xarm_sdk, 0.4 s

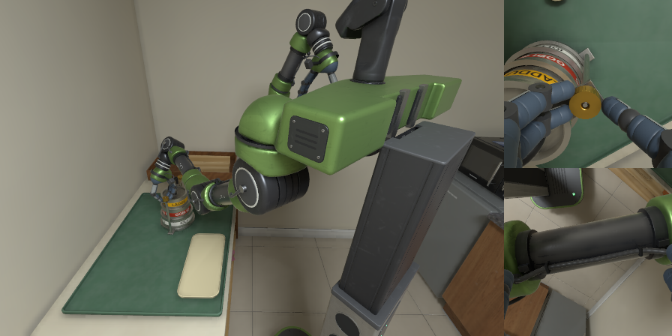R 275 -197 1513, 0 0 -100, 100 0 0, 126, tips 0 -75 146, 12 74 147, -12 74 147. L 719 219 1045, 0 0 -100, -9 100 0, 23, tips 0 20 145, 12 -20 147, -12 -20 146. Base. Camera -204 534 1697, 65 -59 -48, -66 -75 3
right.set_servo_cartesian([275.5, -197.3, 1513.1, -179.8, 0.0, 90.0])
right.set_gripper_position(850)
right.move_thumb(0.0, -74.9, 145.6)
right.move_index(11.5, 73.7, 146.7)
right.move_middle(-11.5, 73.7, 146.7)
left.set_servo_cartesian([719.0, 218.5, 1045.1, -180.0, 0.2, -174.6])
left.set_gripper_position(156)
left.move_thumb(0.0, 20.4, 145.1)
left.move_index(11.5, -19.8, 147.1)
left.move_middle(-11.5, -20.0, 146.5)
base.move(0.0, 0.0, 0.0)

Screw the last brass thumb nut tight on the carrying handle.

right.set_servo_cartesian([275.6, -197.0, 1513.1, -179.8, 0.0, 90.0])
right.move_index(11.5, 73.6, 146.8)
left.set_servo_cartesian([719.7, 219.2, 1045.2, -180.0, 0.1, -180.1])
left.set_gripper_position(113)
left.move_thumb(0.0, 16.4, 145.1)
left.move_index(11.5, -13.8, 146.1)
left.move_middle(-11.5, -20.2, 146.2)
base.move(0.1, -0.1, 0.0)
